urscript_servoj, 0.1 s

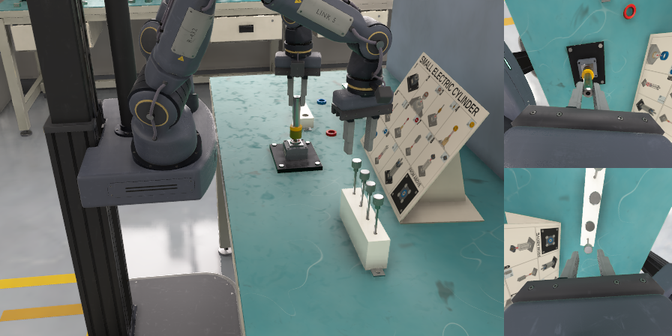R joints 16 23 11 97 -28 61 -93, 459 -304 184, 0 0 -100, -98 -20 0, 35. L joints -38 35 -6 105 -17 52 123, 390 3 167, 0 -1 -100, 98 -21 0, 19. Torso joints 530. Base. Camera 136 -1270 680, 9 87 -48, 99 -11 -1
servoj([0.2852, 0.4032, 0.1991, 1.6986, -0.4894, 1.0629, -1.6272]) # right
rq_move(174) # right
servoj([-0.6695, 0.6194, -0.0974, 1.8264, -0.2914, 0.9121, 2.1475]) # left
rq_move(211) # left
set_torso([0.530])
set_base([0.000, 0.000, 0.0000])

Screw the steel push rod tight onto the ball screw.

servoj([-0.6342, 0.6202, -0.0503, 1.8254, -0.3227, 0.9199, 1.9832]) # left
rq_move(220) # left
set_base([0.000, 0.000, 0.0001])
